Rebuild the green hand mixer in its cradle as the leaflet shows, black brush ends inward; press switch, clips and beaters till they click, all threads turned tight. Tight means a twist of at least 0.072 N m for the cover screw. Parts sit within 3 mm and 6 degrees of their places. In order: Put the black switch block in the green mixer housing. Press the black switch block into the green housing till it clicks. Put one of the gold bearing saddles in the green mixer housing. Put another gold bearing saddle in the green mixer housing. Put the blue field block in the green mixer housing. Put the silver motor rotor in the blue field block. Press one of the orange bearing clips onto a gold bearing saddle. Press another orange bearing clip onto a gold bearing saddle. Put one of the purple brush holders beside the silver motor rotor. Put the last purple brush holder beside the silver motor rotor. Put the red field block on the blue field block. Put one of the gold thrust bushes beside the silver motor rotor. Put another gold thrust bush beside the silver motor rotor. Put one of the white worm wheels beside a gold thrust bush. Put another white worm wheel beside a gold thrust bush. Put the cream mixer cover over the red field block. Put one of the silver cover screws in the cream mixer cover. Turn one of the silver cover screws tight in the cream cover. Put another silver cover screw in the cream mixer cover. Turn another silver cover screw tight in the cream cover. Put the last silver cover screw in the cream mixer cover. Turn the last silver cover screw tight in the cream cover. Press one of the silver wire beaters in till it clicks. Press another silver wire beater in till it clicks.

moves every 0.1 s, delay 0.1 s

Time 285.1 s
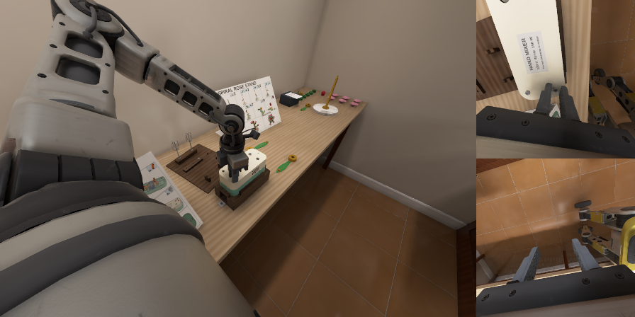C542 R587552244500600500429500430060e614518181 L497600338500600499551500414016e438504336 E545542

L500500500500439500500
L500501500500439500500
L500500500500440500500
L500500500500440500500
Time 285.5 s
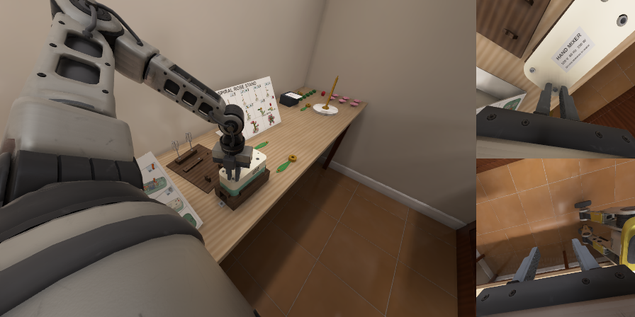C542 R587552244500600500429500430060e614518181 L497601338500600499599500486016e438504336 E545542

L500500500500440500500
L500500500500440500500
L500500500500439500500
L500500500500439500500
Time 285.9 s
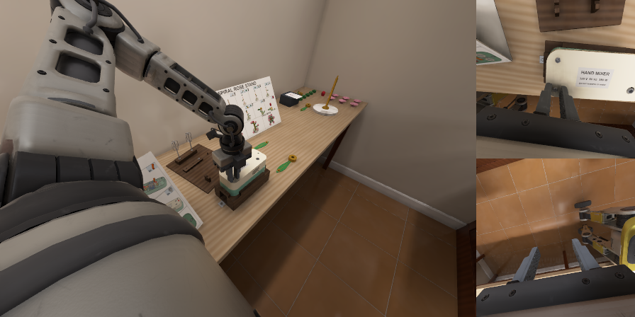C542 R587552244500600500429500430060e614518181 L497601338501600500573500568016e439502335 E545542

L500500500500440500500
L500500500500440500500
L500500500500439500500
L500500500500439500500
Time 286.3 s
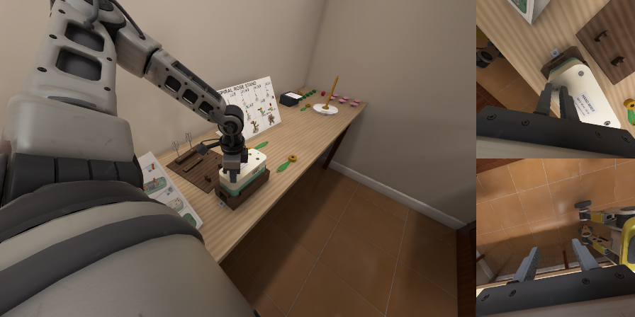C542 R587552244500600500429500430060e614518181 L497601338501600500492500600016e440500335 E545542

L500500500500440500500
L500500500500440500500
L500500500500440500500e504497499
L500500500500439500500
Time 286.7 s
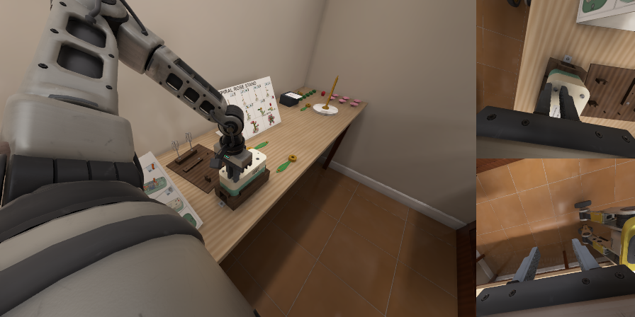C542 R587552244500600500429500430060e614518181 L497601338500600500417500556016e443498335 E545542

L500500500500439500500
L500500500500440500500
L500500500500440500500
L500500500500439500500
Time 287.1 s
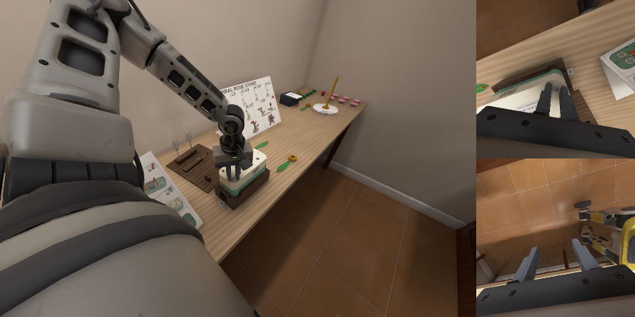C542 R587552244500600500429500430060e614518181 L497601338500600500405500470016e445495334 E545542

L500500500500439500500
L500500500500441500500
L500500500499460500500
L500500501499484500484
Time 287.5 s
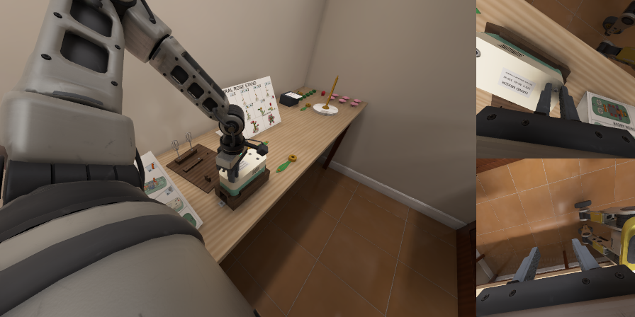C542 R587552244500600500429500430060e614518181 L497601338500600500463500407016e449492333 E545542

L500500500500497500500
hold
hold
L500500501500502500500
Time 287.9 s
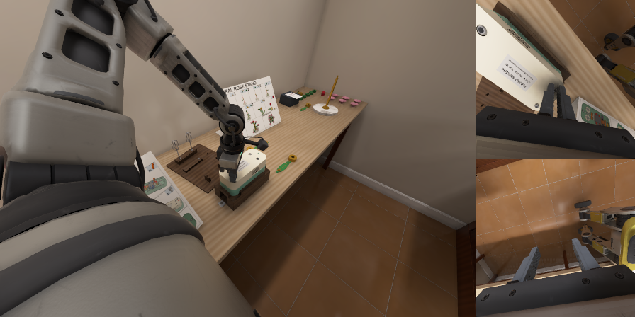C542 R587552244500600500429500430060e614518181 L497601338499600500477499403008e450491333 E545542

L500500501500520500500
L500500501500544500500
L500500501500557500500
L501500501500560500500
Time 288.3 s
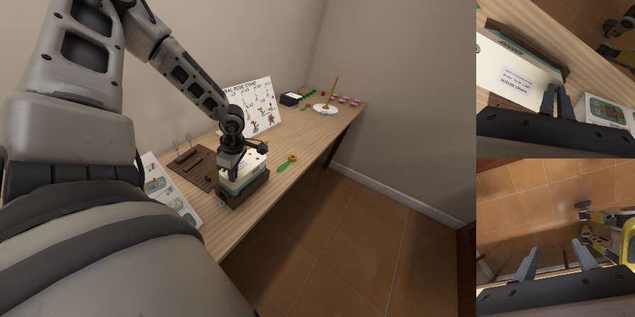C542 R587552244500600500429500430060e614518181 L496601338499600500448499414007e448493334 E545542

L501500501500561500500
L501500501500561499500
L501500501500561499500
L501500501500561499500
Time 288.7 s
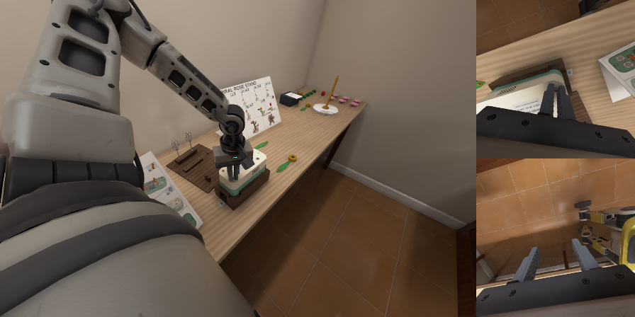C542 R587552244500600500429500430060e614518181 L496601338499600500401499487007e444496335 E545542

L501500501501561499500
L501500501501561499500
L501500501500561500500
L501500501500560500500
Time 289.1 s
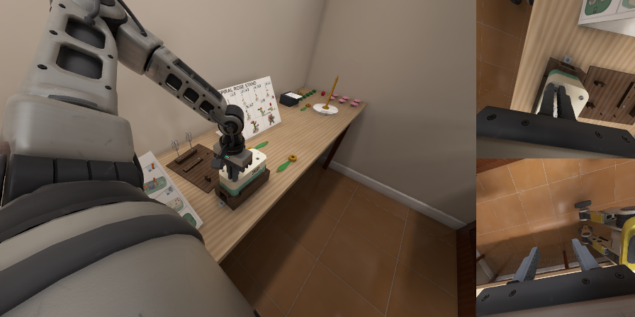C542 R587552244500600500429500430060e614518181 L496601338500600501428499569007e441499335 E545542

L501500500500560499500
L501500500500561499500
L502500500500561500500
L502500500500561500500
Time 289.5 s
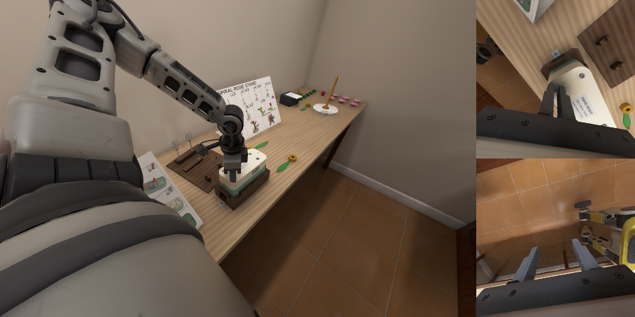C542 R587552244500600500429500430060e614518181 L496601338500600500509500600007e440501335 E545542

L501500500500561500500
L501500500500560500500
L501500500499560500500
L501500500499561500500
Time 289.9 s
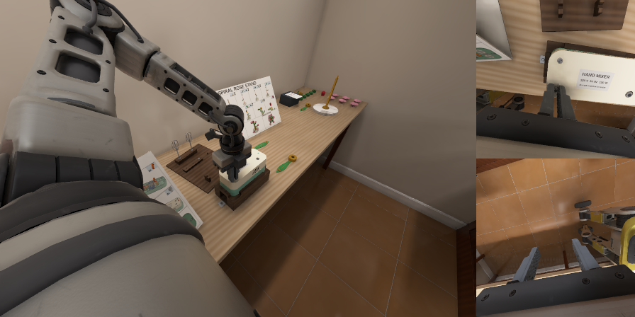C542 R587552244500600500429500430060e614518181 L497601338500600500583500555007e439502336 E545542

L501500500500561500500
L500500500500560500500
L500500500500560500500
L500500500500560500500
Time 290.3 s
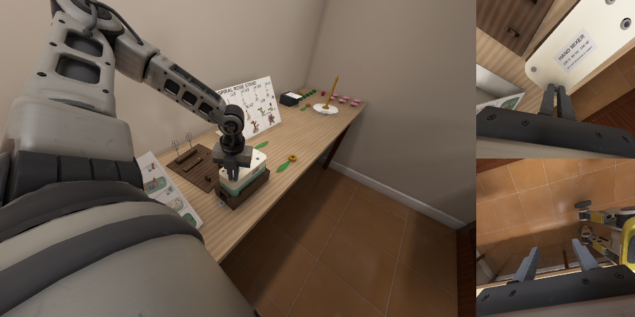C542 R587552244500600500429500430060e614518181 L497601338500600500595500469007e438504336 E545542

L500500500500561500500
L500500500500559500500
L500500500500540500500
L500500501500517500500
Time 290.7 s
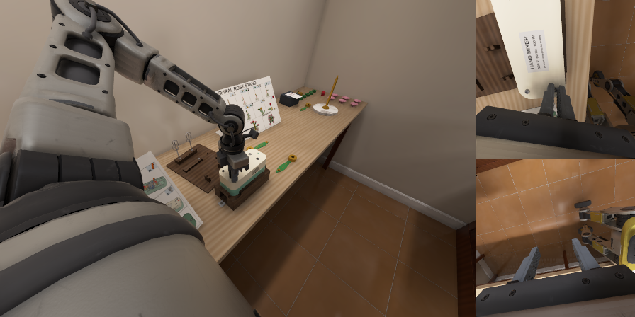C542 R587552244500600500429500430060e614518181 L497601338500600500536500407007e437505336 E545542

hold
hold
L500500501500499500510
L500500501500499500509
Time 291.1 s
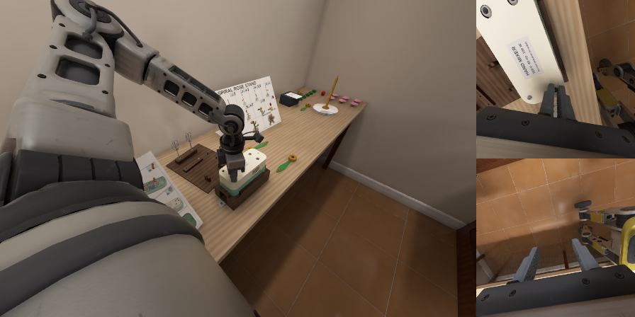C542 R587552244500600500429500430060e614518181 L497601338500600500522500402007e437505336 E545542

hold
hold
L500500499500499500500
L500500499500482500500
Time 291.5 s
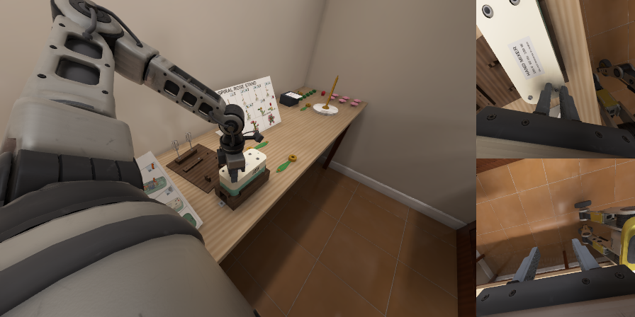C542 R587552244500600500429500430060e614518181 L497601338500600500522500403016e437505336 E545542

L500499500500460500500
L500499500500447500500
L500500500500444500500
L500501500500444500500e500500500
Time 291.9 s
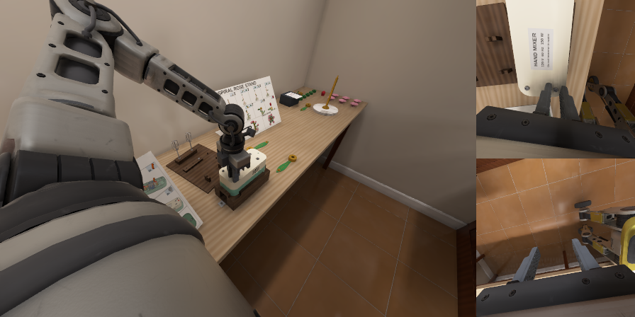C542 R587552244500600500429500430060e614518181 L497600338500600500566500425016e438504336 E545542

L500500500500444500500
L500500500500444500500
L500500500500444500500
L500500500500444500500
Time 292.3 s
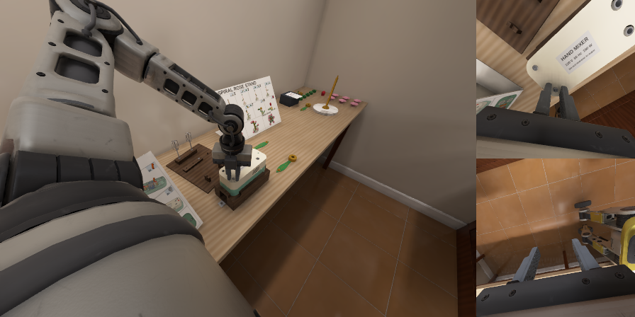C542 R587552244500600500429500430060e614518181 L497600338500600500600500498016e438503336 E545542

L500500500500444500500
L500500500500444500500
L500500500500444500500
L500500500500444500500
